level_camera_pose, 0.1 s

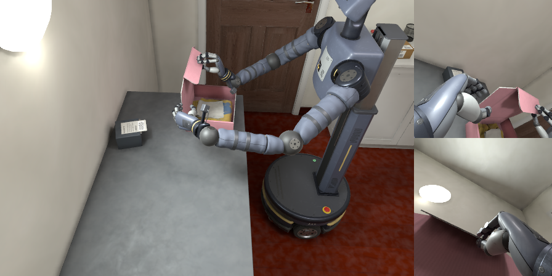R -26 804 1313, -97 -17 -15, 18 -98 -1, 4, tips 16 37 124, 22 56 127, 4 58 127, -14 58 124, -29 54 110. L -78 841 1033, 5 21 98, 100 0 -5, 30, tips 15 -25 124, 21 -70 126, 4 -69 126, -12 -70 122, -28 -71 109. Base. Camera 1879, 1 70 71, 100 -1 0
R494701578403483485518402499004t500500500i500500500m500500500r500500500l500500500 L480710508505521598600500495030t500500500i500500500m500500500r500500500l500500500 B500500500

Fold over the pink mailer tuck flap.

R493701579401490487511401500004t500499500i500503500m500499499r500500499l500501500 Lt500499500l500501500
